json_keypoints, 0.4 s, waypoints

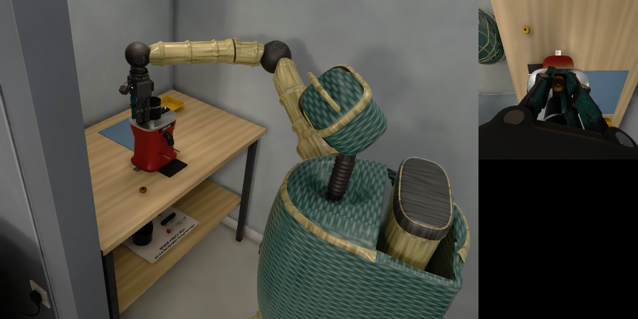R 792 -320 232, 0 0 -100, 86 -51 0, 22. Base. Camera 58 810 991, 24 -79 -57, -93 -35 10
{"arm": {"points": [791.8, -320.0, 351.9, 773.9, -309.0, 231.9, 810.0, -330.5, 231.9]}, "base": [0.0, 0.0, 0.000]}

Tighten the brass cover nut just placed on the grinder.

{"arm": {"points": [791.1, -320.0, 352.4, 788.3, -302.8, 232.4, 794.5, -336.9, 232.4]}}
